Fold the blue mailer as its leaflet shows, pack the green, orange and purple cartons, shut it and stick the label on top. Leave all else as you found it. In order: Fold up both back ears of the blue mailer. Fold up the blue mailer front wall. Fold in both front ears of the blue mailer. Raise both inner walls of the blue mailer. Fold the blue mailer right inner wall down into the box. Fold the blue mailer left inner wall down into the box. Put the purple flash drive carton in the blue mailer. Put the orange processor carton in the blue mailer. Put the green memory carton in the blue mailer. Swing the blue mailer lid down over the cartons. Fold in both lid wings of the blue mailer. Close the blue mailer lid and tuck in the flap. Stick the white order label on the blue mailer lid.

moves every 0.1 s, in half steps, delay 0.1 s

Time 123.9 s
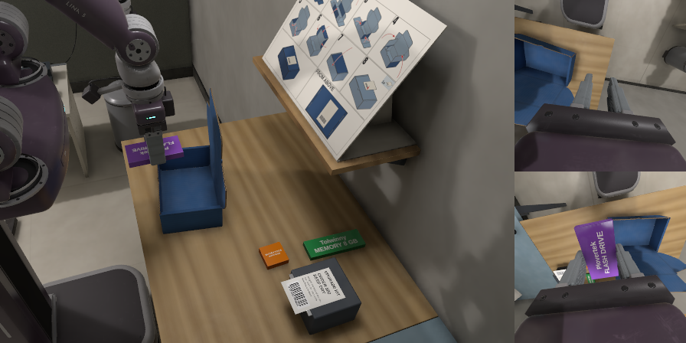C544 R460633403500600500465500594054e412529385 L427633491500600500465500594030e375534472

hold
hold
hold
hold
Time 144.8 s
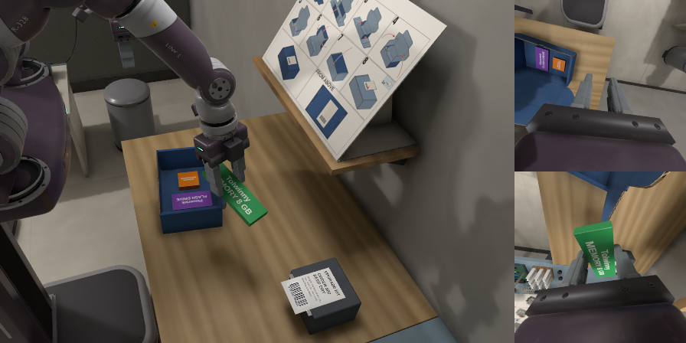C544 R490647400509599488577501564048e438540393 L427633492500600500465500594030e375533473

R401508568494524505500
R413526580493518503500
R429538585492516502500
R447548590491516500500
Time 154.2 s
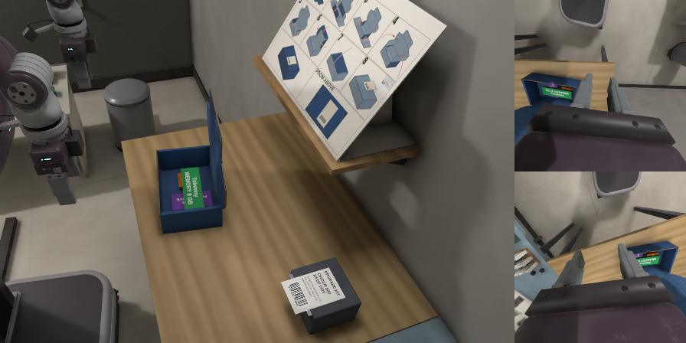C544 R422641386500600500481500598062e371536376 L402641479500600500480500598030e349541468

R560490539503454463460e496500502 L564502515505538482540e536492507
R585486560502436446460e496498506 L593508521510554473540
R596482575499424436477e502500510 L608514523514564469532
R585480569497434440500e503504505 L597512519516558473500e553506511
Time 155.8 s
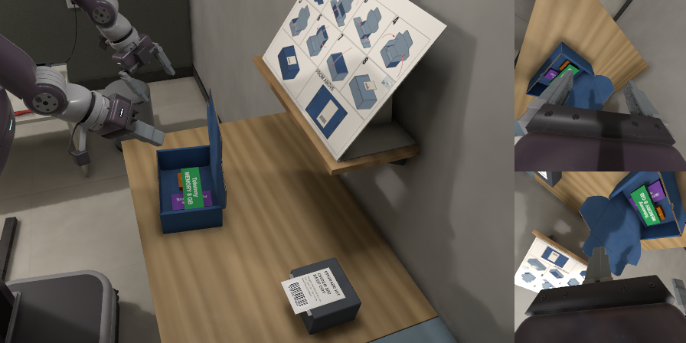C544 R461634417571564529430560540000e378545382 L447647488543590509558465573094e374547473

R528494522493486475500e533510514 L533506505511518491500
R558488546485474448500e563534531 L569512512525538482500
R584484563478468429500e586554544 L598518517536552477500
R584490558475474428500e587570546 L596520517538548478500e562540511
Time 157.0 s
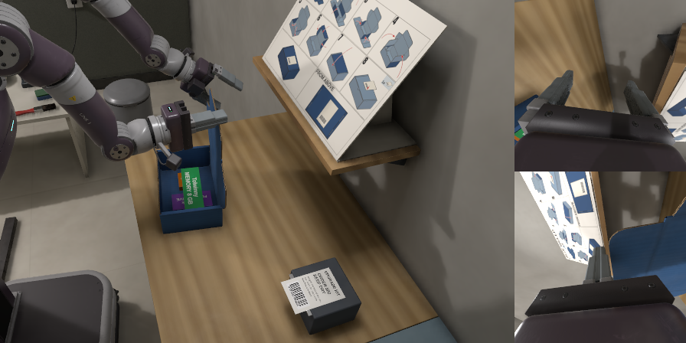C544 R492632435591500542500600500000e408571397 L493658495581558508558421480094e401572480

hold
hold
hold
hold
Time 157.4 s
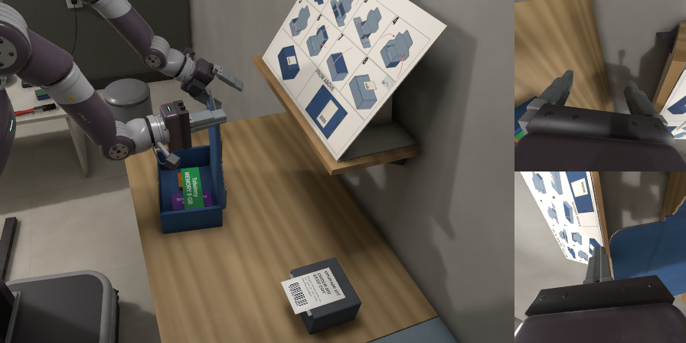C544 R492632435591500542500600500000e408571397 L494658495581558508558421480094e401573480

L497496497
hold
hold
hold
hold
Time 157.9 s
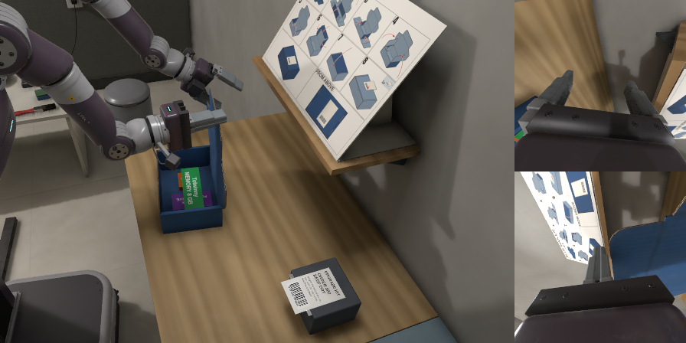C544 R492632435591500542500600500000e408571397 L493658495581557508558421480094e401573480

R498504501
R498508501
R498508501
R498508501
R497510499
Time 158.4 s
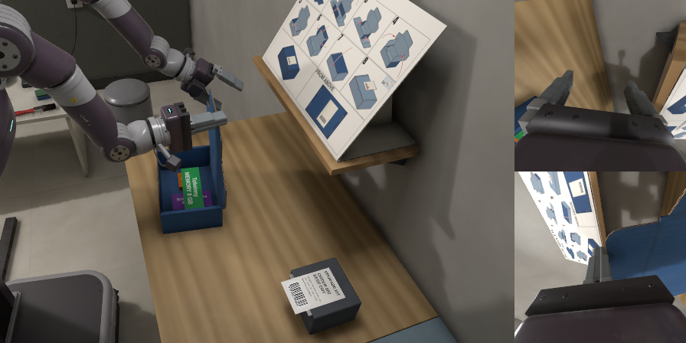C544 R492634436591500542500600500000e409573397 L493658495581557508558421480094e401573480

R497510499
R497498499
hold
hold
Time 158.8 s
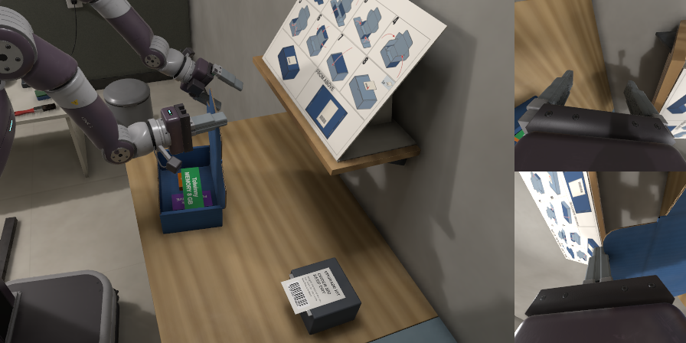C544 R492634436591500542500600500000e409573397 L493658495581557508558421480094e401573480

hold
hold
hold
R484500494500498500500
R469502490
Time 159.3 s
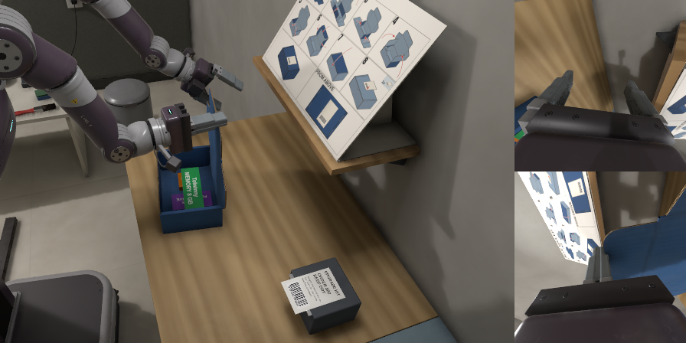C544 R492634436591500542500600500000e409573397 L493658495581557508558421480094e401573480

R461506487500498500500
R462510489
R462516489
R463522491498498501500
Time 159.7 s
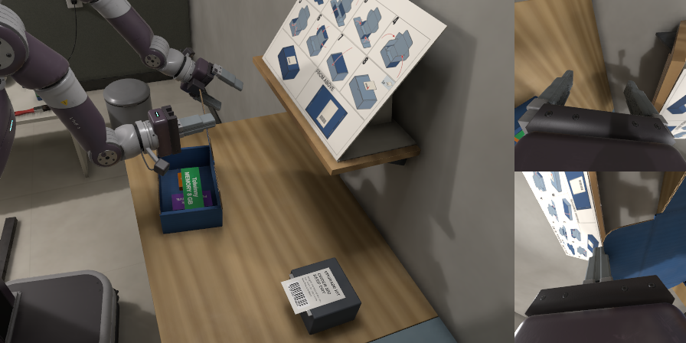C544 R484635434590499543501600500000e406572397 L493658495581557508558421480094e401573480

R462532489
R464542488499498503500
R469554490498498505500
R479560492498498505500
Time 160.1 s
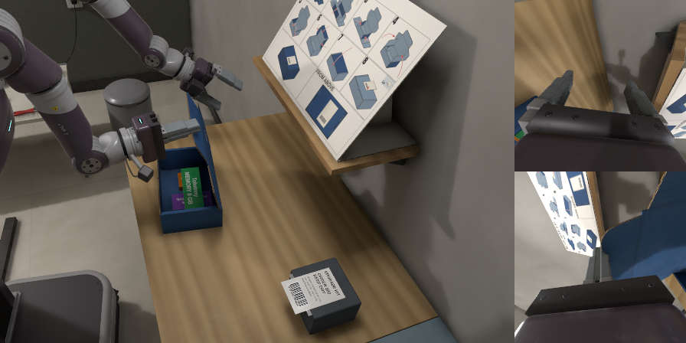C544 R475639432589498545502600500000e406576398 L493657495582557508558421480094e401573480

R486552493
R489550494
R497540497
R504532498
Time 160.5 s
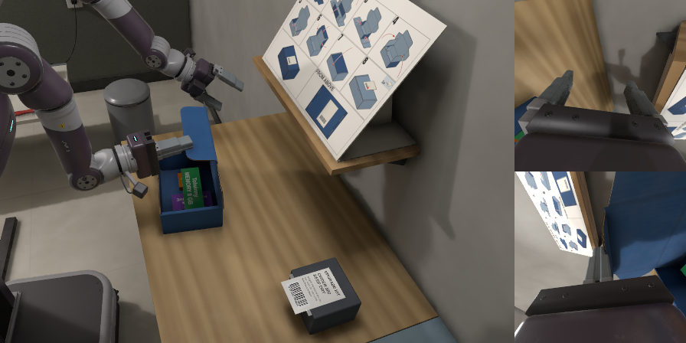C544 R472650432589499545500600500000e409584399 L493658495581558508558421480094e401573480

R511532499
R513530500
R511522499
hold
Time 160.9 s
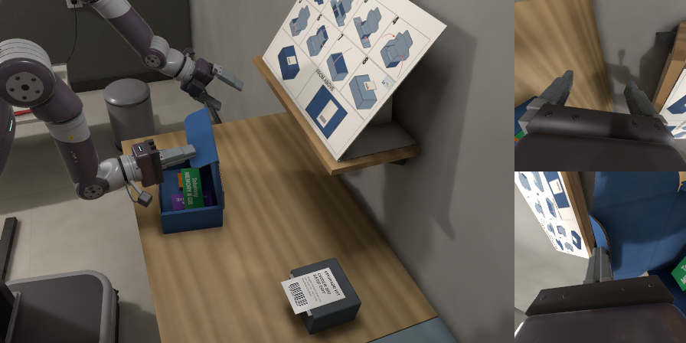C544 R475656432589499545501600500000e412589400 L493658495581557508558421480094e401573480

R494486496
R489458494
R497428497
R509412491499502503500
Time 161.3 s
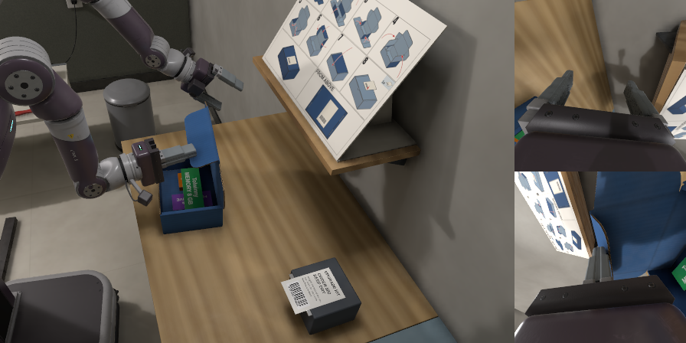C544 R474651432589500545500600500000e409581399 L493658495581557508558421480094e401573480

R523434454487510510500
R538464414476516520500
R552490403472518526500
R566510410471516529500
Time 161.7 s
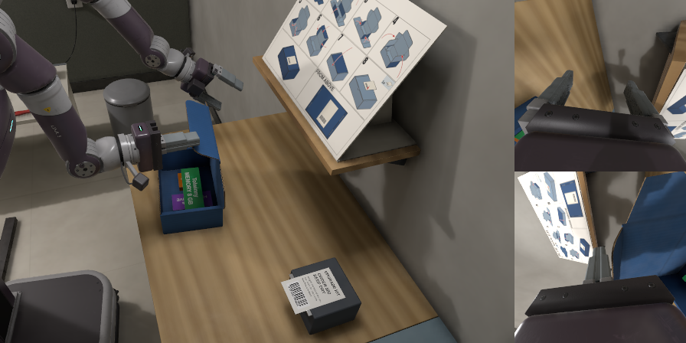C544 R481639420592514537489599488000e404565388 L493658495581557508558421480094e401573480

R578528426474512530500
R588542442475508531540
R586556467477502531540
R578564488478494530540
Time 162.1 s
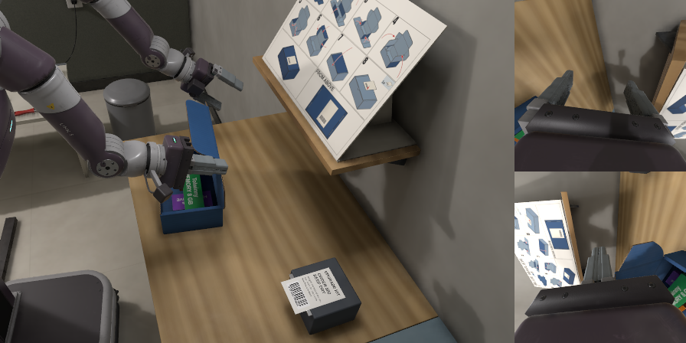C544 R499647405588541526467590471030e412566383 L493658495581557508558421480094e401573480

R556558503482492524540
R534542511488492517539
R514520511493496510500
R501504506
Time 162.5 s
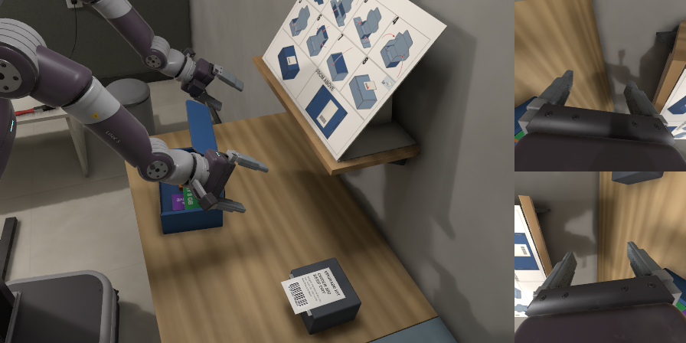C544 R510659406578557525455579459094e419573384 L494658495581557508558421480094e401572480

hold
hold
hold
hold
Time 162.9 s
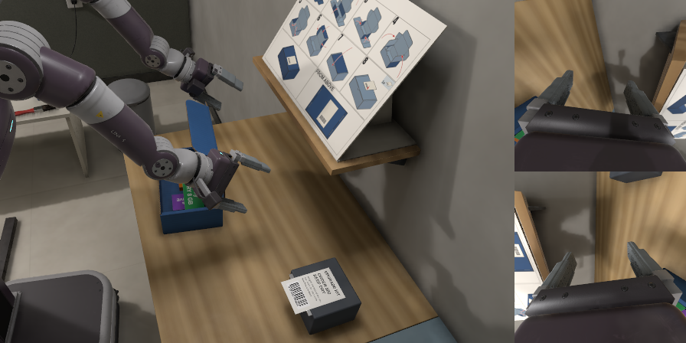C544 R510659406578558524455579459094e419573384 L493658495581557508558421480094e401572480

R498498501 L497498497
R494496505 L495496494
R491496509500498500500 L496496491
R492496510 L495496489500498500500
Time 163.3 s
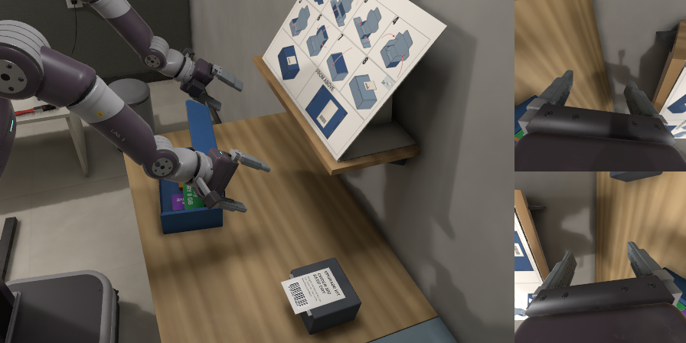C544 R509659407578558525455579459094e419572384 L493657494581557508558421480094e401572479

R493496510 L495498489
R496498511 L499498487
R496498511 L501498488
R496498511 L499498489
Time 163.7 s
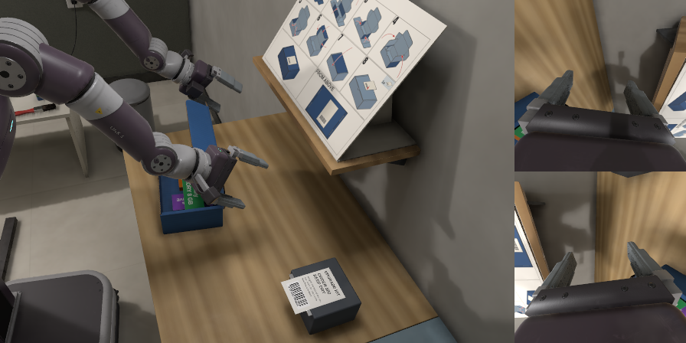C544 R509659410578558525455579458094e418572386 L493657491581558509558421480094e401572477

R494498511 L499498489
R497498499 L498498501
hold
L498498501
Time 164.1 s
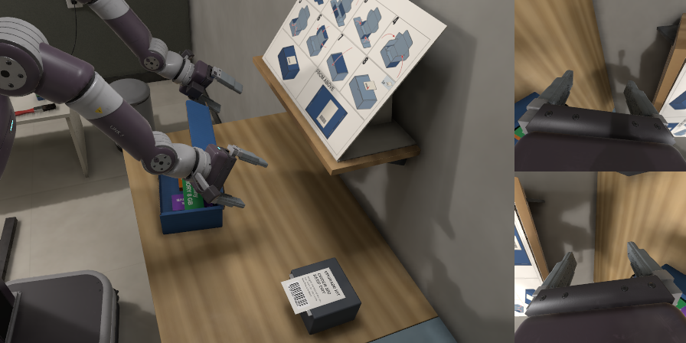C544 R508659410578558525455579458094e418572386 L493657491581558509558421480094e401572477

hold
hold
hold
R488498499 L489496496
R479500498 L480496494
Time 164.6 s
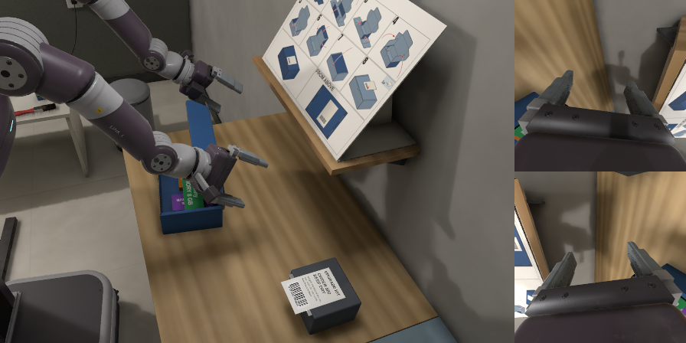C544 R508659410578558525455579458094e418572386 L493657491581558509558421480094e400571477

R476500500 L476496491
R472500502 L475498489
R471500504 L475498483
R469500510502502499500 L477498478
